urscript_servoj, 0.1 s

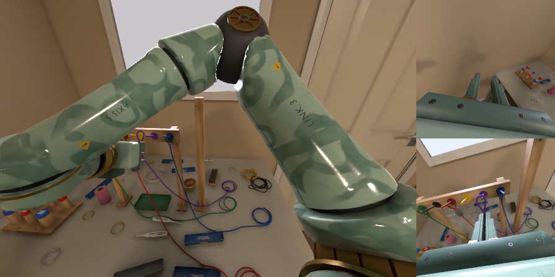R joints 146 7 -120 109 -145 130 85, 514 -141 367, 63 -65 -42, -72 -70 0, 3. L joints 134 109 -101 120 -130 62 8, 470 554 346, 89 16 -42, 17 -99 -1, 24. Torso joints 285. Base. Head -42 26. Camera 156 -62 552, 66 -61 -44, -67 -74 0
servoj([2.5479, 0.1252, -2.0962, 1.9109, -2.5344, 2.2658, 1.4823]) # right
rq_move(247) # right
servoj([2.3301, 1.9055, -1.7613, 2.0874, -2.2773, 1.0822, 0.1358]) # left
rq_move(199) # left
set_torso([0.285])
set_base([0.000, 0.000, 0.0000])
set_head([-0.7403, 0.4500])

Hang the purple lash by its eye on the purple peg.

servoj([2.5343, 0.1380, -2.1082, 1.9113, -2.5476, 2.2524, 1.4883]) # right
rq_move(255) # right
servoj([2.3299, 1.9042, -1.7618, 2.0875, -2.2785, 1.0825, 0.1372]) # left
set_base([0.000, 0.000, -0.0005])
set_head([-0.7392, 0.4498])
